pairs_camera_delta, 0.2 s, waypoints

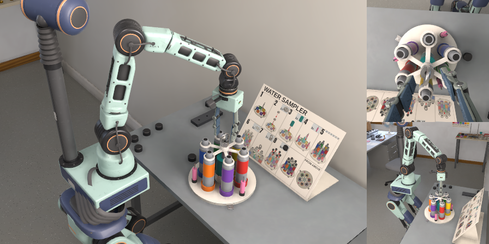R 154 39 1666, 0 80 60, -84 -33 44, 56. Base. Camera 1264, 0 -81 -59

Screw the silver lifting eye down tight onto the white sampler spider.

position x=+1 y=+0 z=+0 rotation rx=+0.0 ry=-20.5 rz=-15.1 | base forward=+0 left=+0 turn_left=+0.1
